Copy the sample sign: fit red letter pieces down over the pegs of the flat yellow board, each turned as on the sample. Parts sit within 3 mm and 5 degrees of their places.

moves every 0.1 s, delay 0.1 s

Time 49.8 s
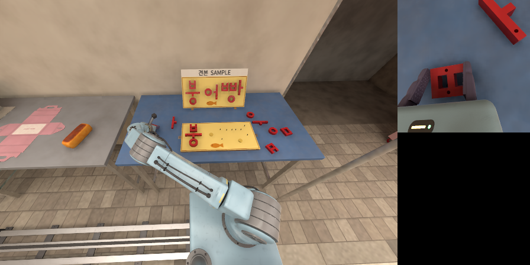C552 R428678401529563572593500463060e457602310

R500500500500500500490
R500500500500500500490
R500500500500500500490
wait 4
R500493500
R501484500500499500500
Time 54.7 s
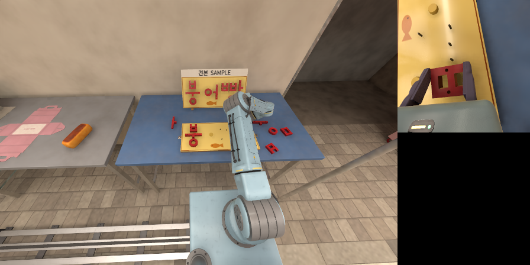C552 R561669402422563496495500600059e543597363

R500504501
R500505500501500501500
R500506500
R501506500
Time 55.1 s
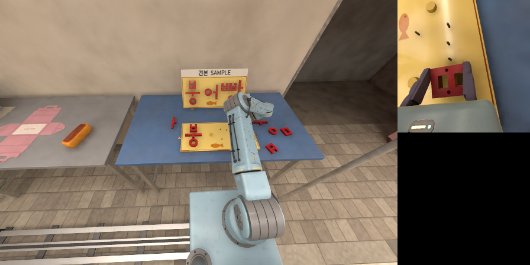C552 R561671402422562497495499600059e543599363

R500506500
R500505500
R500505500
R500504500
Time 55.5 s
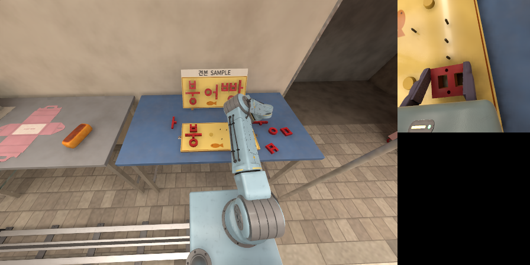C552 R561674402422562497495499600059e544601364

hold
hold
R500501500500500499510
R500501500500500499506
hold
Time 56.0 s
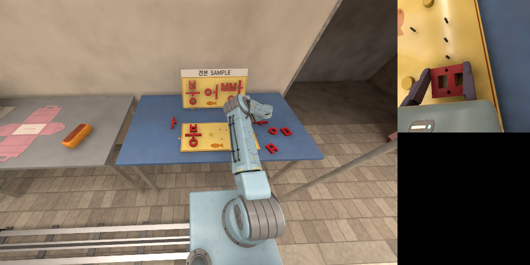C552 R561674402422562497495499600065e543601364

hold
R500499501
R500498501
R500492502500501500500
